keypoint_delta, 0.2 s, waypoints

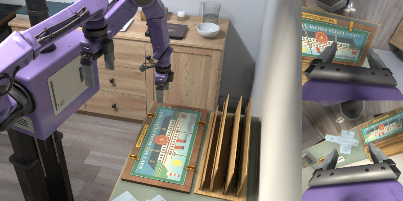R -155 564 902, 0 100 0, 45 0 89, 94. L 44 935 1321, 1 100 0, 25 0 97, 94. Base. Camera 1068, -1 59 81, 100 1 0

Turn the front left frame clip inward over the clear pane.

R499500500501500500501500500 L526467499499500500500500500 B500500500
